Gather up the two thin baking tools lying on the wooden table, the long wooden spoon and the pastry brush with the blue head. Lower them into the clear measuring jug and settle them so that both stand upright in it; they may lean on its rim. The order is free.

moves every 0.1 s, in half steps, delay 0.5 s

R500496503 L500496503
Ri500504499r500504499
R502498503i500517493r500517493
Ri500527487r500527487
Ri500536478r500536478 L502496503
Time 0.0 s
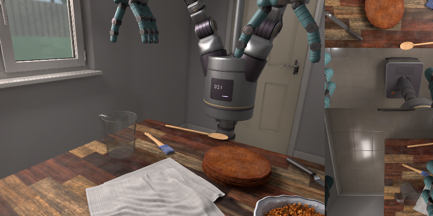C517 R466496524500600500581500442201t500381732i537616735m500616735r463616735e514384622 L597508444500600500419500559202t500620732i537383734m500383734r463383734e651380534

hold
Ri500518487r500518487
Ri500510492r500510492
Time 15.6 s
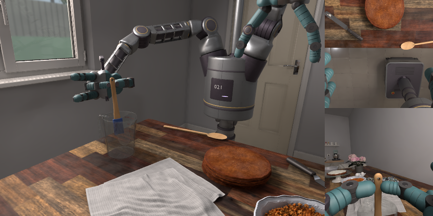C517 R458539449539481410408502460008t500478708i537624732m500515712r463625732e470495611 L597508444500600499419500559202t500620732i537383734m500383734r463383734e652380534

R503508500t500501500m500498499
Rt500499500m500501500
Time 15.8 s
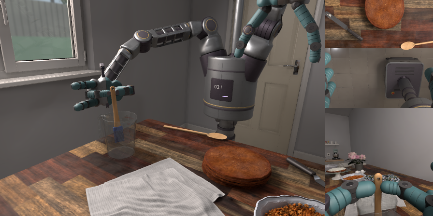C517 R457546449539481410408503460008t500478708i537624732m500515712r463625732e472502608 L596508444500600499419500559202t500620732i537383734m500383734r463383734e652380534

Rt500498500m500502500
Rt500498500m500503500
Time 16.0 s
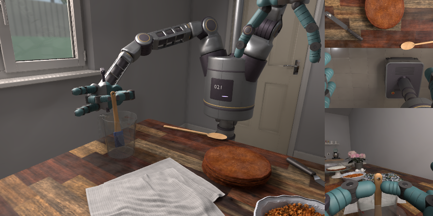C517 R458550449539481410408503460008t500478708i537624732m500515712r463625732e474505607 L596508444500600500419500559202t500620732i537383734m500383734r463383734e652380534

R500494503t500496500i500509496m500507500r500509495
Rt500491500i500522488m500511499r500522488
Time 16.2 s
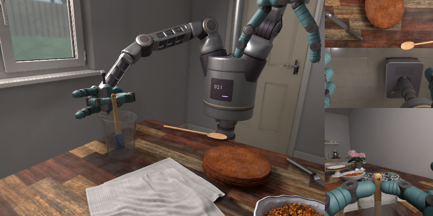C517 R458552449539481410408503460008t500478707i537624732m500515712r463625732e475507607 L597508444500600500419500559202t500620732i537383734m500383734r463383734e652380534

Rt500491500i500522487m500510499r500522487
Rt500495500i500521486r500521486
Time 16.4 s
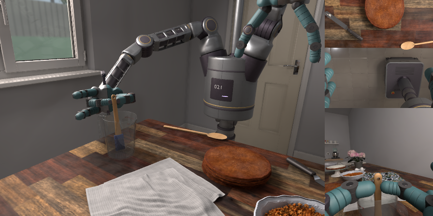C517 R458553449538481410408503460008t500478708i537624732m500515712r463625732e475507607 L597508444500600500419500559202t500620732i537383734m500383734r463383734e652380534

Ri500518487r500518487
Ri500513490r500513490
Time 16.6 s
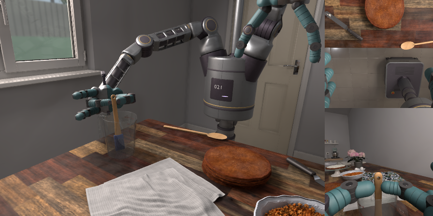C517 R458553449538481410408503461011t500477708i537624732m500517712r463625732e475507607 L597508444500600500419500559202t500620732i537383734m500383734r463383734e652380534

Ri500510492r500509493
Rr500505496
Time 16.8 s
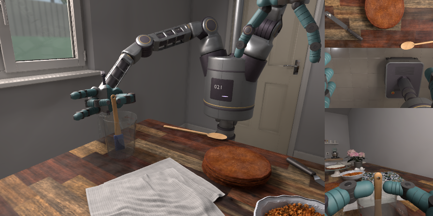C517 R458553449538481409408503461020t500474708i537634728m500522712r463634727e475507607 L597508444500600500419500559202t500620732i537383734m500383734r463383734e651380534

hold
hold
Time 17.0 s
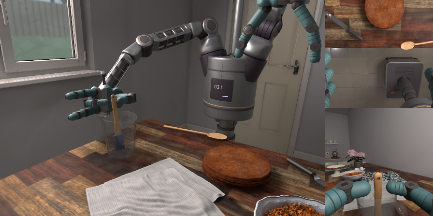C517 R458553449538481409408503461030t500469708i537648719m500528711r463648719e475507607 L597508444500600500419500559202t500620732i537383734m500383734r463383734e652380534

Li500497499r500497499
Li500485494r500485494
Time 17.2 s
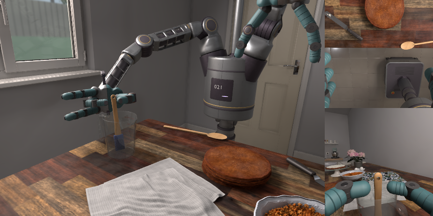C517 R458553449538481409408503461031t500469707i537658711m500528711r463659711e475507607 L596508444500600500419500559202t500620732i537383734m500383734r463383734e652380534

Li500477489r500477489
Li500471484r500471484
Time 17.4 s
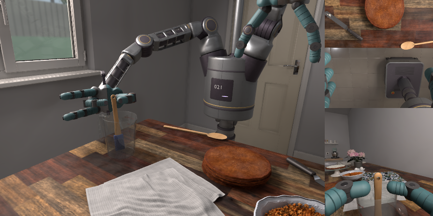C517 R458553449538481409408503461031t500469708i537663708m500528711r463663707e475507607 L596508444500600500419500559202t500620732i537383734m500383734r463383734e652380534

Li500471482r500471482
Li500476483r500476483
Li500486489r500486489
